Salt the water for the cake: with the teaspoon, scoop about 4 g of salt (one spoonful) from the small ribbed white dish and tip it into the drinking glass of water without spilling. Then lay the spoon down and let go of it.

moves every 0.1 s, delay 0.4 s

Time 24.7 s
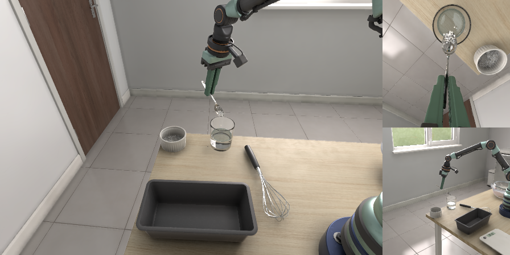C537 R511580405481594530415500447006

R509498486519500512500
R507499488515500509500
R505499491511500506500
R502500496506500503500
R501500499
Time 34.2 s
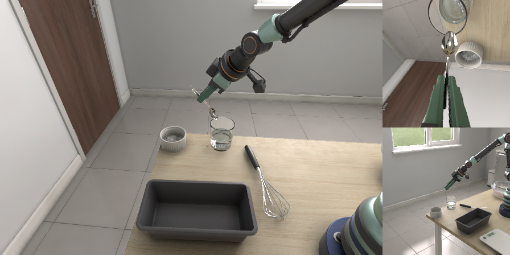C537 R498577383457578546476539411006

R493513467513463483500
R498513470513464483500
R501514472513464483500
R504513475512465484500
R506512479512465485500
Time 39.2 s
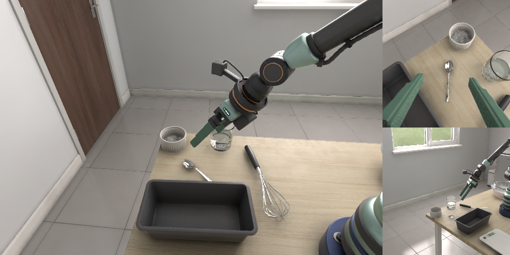C537 R504583353457584533570508571080

done
